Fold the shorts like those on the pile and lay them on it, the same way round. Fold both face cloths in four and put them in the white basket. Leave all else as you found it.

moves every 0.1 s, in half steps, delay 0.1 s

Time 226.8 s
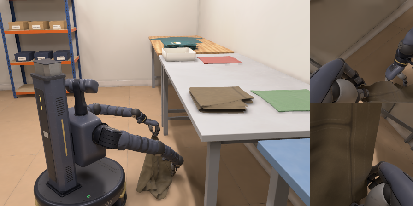C519 R530793704485598516514486598042t515517624i521574625m504573625r488573622l472590609e501700624 L499721715521598501402521494000t516462626i518447626m505450627r487453621l472451609e388677735

Rt500504500i500495500m500495500r500495500
Rt500504500i500495500m500495500r500495500
Rt500504500i500495500m500495500r500495500
Rt500504500i500495500m500495500r500495500
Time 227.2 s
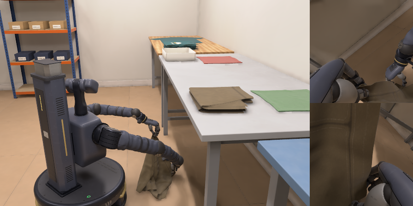C519 R530793704485598516514486598031t515522624i521568625m504567625r488567622l472590609e501700624 L499721715521598501402521494000t516462626i518447626m505450627r487453621l472451609e388677735

Rt500504500i500495500m500495500r500494500
Rt500504500i500495500m500495500r500494500
Rt500505500i500495500m500495500r500494500
Rt500505500i500495500m500495500r500494500
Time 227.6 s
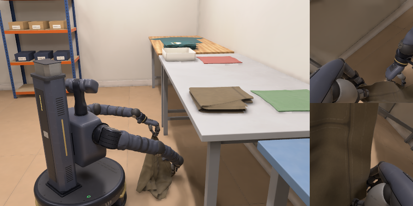C519 R530793704485598516514486598020t515527625i521562625m504560625r488560622l472590609e501700624 L499721715521598501402521494000t516462626i518447626m505450627r487453621l472451609e388677735

Rt500505500i500495500m500495500r500494500
Rt500504500i500495500m500495500r500494500
Rt500504500i500495500m500495500r500494500
Rt500505500i500494500m500495500r500494500
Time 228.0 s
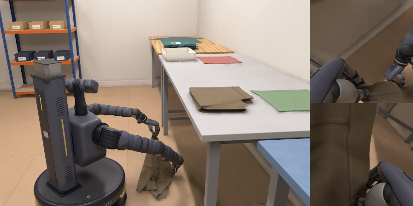C519 R530793704485598516514486598008t515532625i521556626m504554625r488552622l472590609e501700624 L499721715521598501402521494000t516462626i518447626m505450627r487453621l472451609e388677735

Rt500505500i500494500m500495500r500495499
Rt500505500i500494499m500495500
Rt500505500i500494499m500495500
Rt500506500r500499500
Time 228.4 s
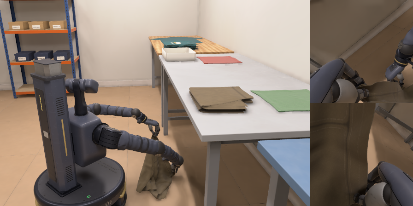C519 R530793704485598516514486598000t515536625i521550626m504549626r488547621l472590609e501700624 L499721715521598501402521494000t516462626i518447626m505450627r487453621l472451609e388677735

Rt500507499
Rt501510497i500495498m500496498
Rt502522492i499489496m501493496
Rt504532485i498483492m501490494l500499500
Rt504535483i497482491m502490494
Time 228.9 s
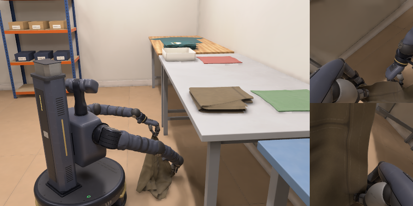C519 R530793704485598516514486598000t516538625i522548625m503548626r488547621l472590609e501700624 L499721715521598501402521494000t516462626i518447626m505450627r487453621l472451609e388677735

Rl500499500
Rl500498501
hold
hold
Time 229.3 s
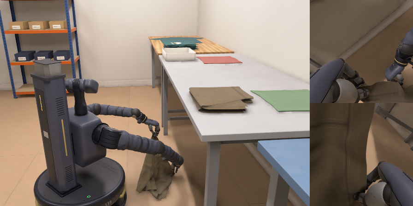C519 R530793704485598516514486598000t517538625i521548625m508550627r488547621l472588610e501700624 L499721715521598501402521494000t516462626i518447626m505450627r487453621l472451609e388677735

Rl501501500
hold
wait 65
R497490497500502500500 L489494504500498500500
R492480494499504498500 L478488509500494500500
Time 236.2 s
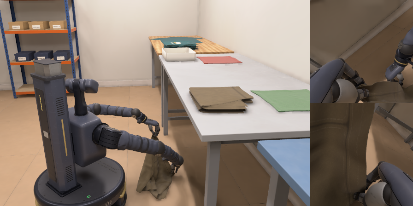C519 R530793704485598516514486598000t517538625i521548625m508550627r488546621l473588610e502699623 L498721715520598501402520493000t516462626i518447626m505450627r487453621l472451609e387677735

R489472493499506498500 L470482512500492500500
R489472491499506498500 L468484512500492500500
R488470489499506498500 L464484513500492500500
R486466490499508498500 L463482514500492500500
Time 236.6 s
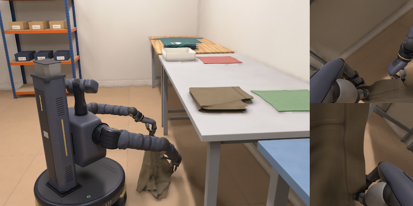C519 R528787702487598516519486597000t517538625i521548625m508550627r488546621l473588610e510690617 L492718718521598503403521487000t516462626i518447626m505450627r487453621l472451609e381676738

R484462488499508498500 L461480517501490502500
R484460488499508498500 L457480518501490502500
R482458489499508498500 L456482518498490501500
R481456487499510498500 L454482519498488501500e457486512
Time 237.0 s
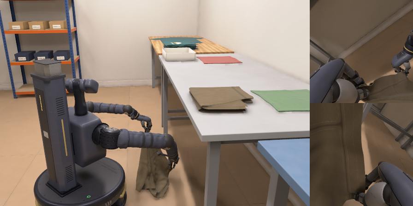C519 R524778700490598517525486596000t517538625i521548625m508550627r488546621l473588610e515681611 L482714722520598504404520480000t516462626i518447626m505450627r487453621l472451609e372675741

R479452486499510498500 L452480520501488502500
R477450486499510498500 L450480520501488502500
R477446486499510498500 L450482520500486500500
R477446486499510496500 L450482520501486502500
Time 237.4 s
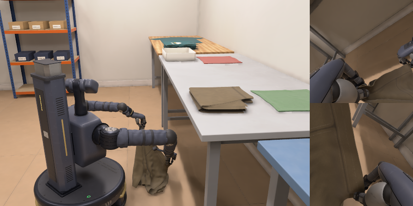C519 R520767697493598517532486594000t517538625i521549625m508550627r488546621l473588610e518671605 L472710726520598506407520471000t516462626i518447626m505450627r487453621l472451609e363672743

R475444487499510496500 L447482519499486503500
R473442488497512499500 L448482521498486501500
R471438488497512499500e506470473 L448484521500486500500
R470438486499512496500e507486464 L449484518501486502500
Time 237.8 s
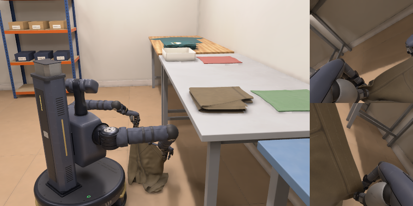C519 R514754694497599517540486591000t517538625i521549625m508550627r488546621l473588610e519663601 L460707731519598507410520461000t516462626i518447626m505450627r487453621l472451609e352671743

R470438486499510496500 L449484518501486502500
R470436491499510498500e502476480 L450486520501486502500
R470436491499512498500 L452488520499486503500
R469438489499512496500 L453486517499484503500
